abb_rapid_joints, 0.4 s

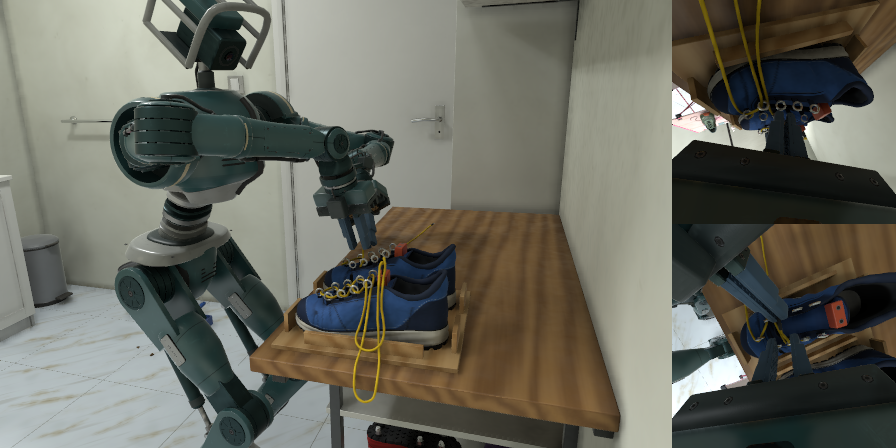R joints 102 44 -105 114 -89 64 -17, 446 -112 128, 17 25 -95, 98 -8 15, 18. L joints 73 30 -87 115 48 -47 -8, 450 -65 118, 40 -66 -63, 85 0 53, 4. Torso joints 311. Base. Camera 802 -1015 435, -39 88 -27, 92 40 -3
T_ROB_R: MoveAbsJ [102.3,44.3,-104.5,113.9,-88.5,64.1,-17.0], vmax, fine, tool0;
T_ROB_R: g_MoveTo 18.3;
T_ROB_L: MoveAbsJ [73.4,30.4,-86.6,115.0,48.1,-46.9,-7.7], vmax, fine, tool0;
T_ROB_L: g_MoveTo 3.7;
Set_torso [310.6];
Set_base [0.0,0.0,0.0];

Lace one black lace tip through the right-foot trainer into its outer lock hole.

T_ROB_R: MoveAbsJ [101.6,42.1,-104.1,112.9,-88.7,63.6,-15.6], vmax, fine, tool0;
T_ROB_L: MoveAbsJ [73.4,30.4,-86.6,115.0,48.0,-46.9,-7.6], vmax, fine, tool0;
T_ROB_L: g_MoveTo 0.1;
Set_base [0.0,-0.1,0.0];
